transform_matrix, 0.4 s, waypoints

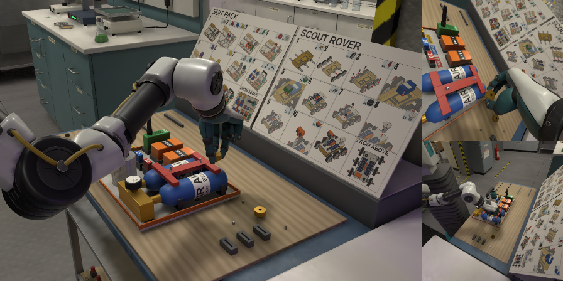R 510 -450 109, 1 -3 -100, 100 8 1, 17, tips 15 29 124, 24 61 126, 6 60 125, -10 43 56, -22 42 51. Base. Camera -265 -833 535, 81 41 -42, 45 -89 0
matrix: -0.084 0.996 0.009 0.510 0.996 0.084 -0.025 -0.450 -0.026 0.007 -1.000 0.109; gripper: 0.017; thumb: 0.015 0.029 0.124; index: 0.024 0.061 0.126; middle: 0.006 0.060 0.125; ring: -0.010 0.043 0.056; little: -0.022 0.042 0.051
base: 0.000 0.000 0.000

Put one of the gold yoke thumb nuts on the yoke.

matrix: -0.559 0.829 0.026 0.498 0.829 0.559 -0.020 -0.417 -0.031 0.011 -0.999 0.109; gripper: 0.002; thumb: 0.016 0.044 0.119; index: 0.023 0.053 0.123; middle: 0.006 0.052 0.122; little: -0.021 0.041 0.052
